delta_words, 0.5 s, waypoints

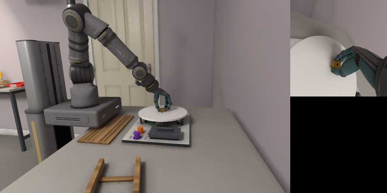R 70 249 818, -1 100 0, 95 1 32, 20, tips 12 23 104, 20 55 105, 5 56 105. Base. Camera 319, -1 22 98, 100 5 0

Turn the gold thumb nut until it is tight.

R up 2 near 1 cw 16 tipright 1 open 8t500495500i499506500m500505500 B500500500
